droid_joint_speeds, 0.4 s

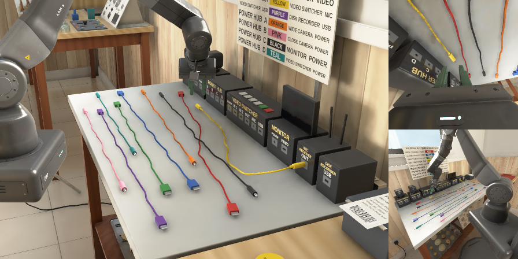R joints -33 47 76 32 45 -77, 541 346 66, 0 46 -89, -100 1 0, 27. Torso joints 430. Camera 549 -1052 534, -1 92 -40, 100 1 0

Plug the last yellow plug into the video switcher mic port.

[0.00, 0.17, -0.07, 0.06, -0.06, -0.12, 0.75, 0.000]
